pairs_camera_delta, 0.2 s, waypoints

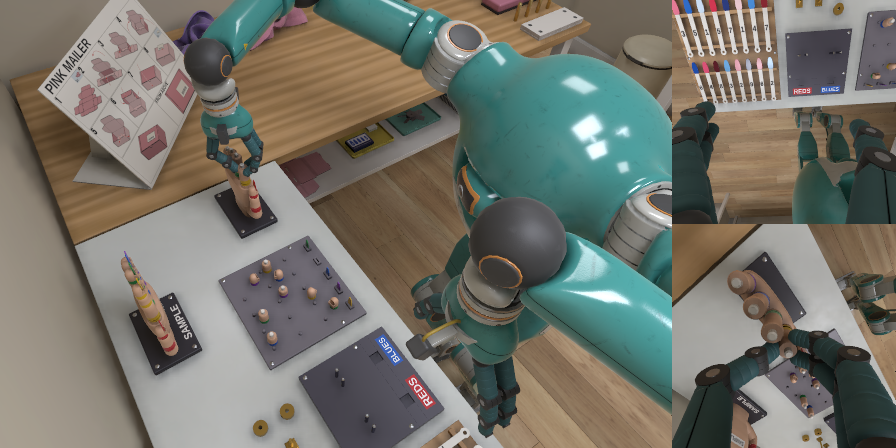R -185 -112 962, 6 60 80, 100 -3 -5, 7, tips 0 -12 144, 12 12 146, -12 13 146. L 139 160 574, -1 62 79, -44 -71 55, 126, tips 0 75 145, 12 -74 147, -12 -74 147. Base. Camera 851, 1 -62 -79

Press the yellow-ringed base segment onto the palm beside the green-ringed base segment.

R: position x=+0 y=+9 z=+12 rotation rx=+0.2 ry=+0.2 rz=-0.1 grip=-7 thumb thumb_x=+0 thumb_y=+33 thumb_z=-21 index index_x=+0 index_y=-30 index_z=-17 middle middle_x=+0 middle_y=-28 middle_z=-15 | L: position x=-1 y=+0 z=+0 rotation rx=+0.0 ry=+0.1 rz=+0.0 | base forward=+0 left=+0 turn_left=+0.0
